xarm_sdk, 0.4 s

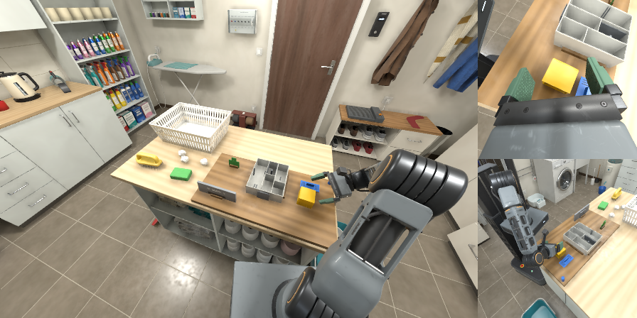R 432 -129 128, 1 86 -51, 94 16 29, 90. Base. Camera 22 171 675, 72 4 -69, 6 -100 0
arm.set_servo_cartesian([432.1, -129.2, 128.4, 150.3, -54.2, 124.6])
arm.set_gripper_position(812)
base.move(0.0, 0.0, 0.0)

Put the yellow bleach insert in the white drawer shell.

arm.set_servo_cartesian([429.4, -147.3, 113.1, 147.8, -68.1, 116.2])
base.move(0.2, 0.0, 0.0)
